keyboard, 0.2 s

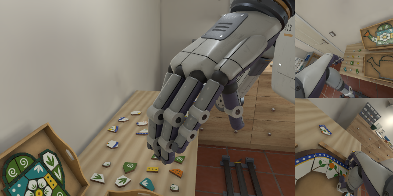R 203 527 1361, -1 100 -1, 26 1 97, 24, tips 16 20 107, 17 73 108, 6 45 63, -10 42 56, -22 41 51. L 60 135 261, 0 100 0, 90 0 43, 96, tips 15 12 123, 21 -106 124, 4 -106 125, -13 -107 122, -28 -104 102. Base. Camera 1338, -1 33 94, 100 3 0

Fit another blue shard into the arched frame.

R> a1 x15 thumb 0 -5 2 index -2 6 3
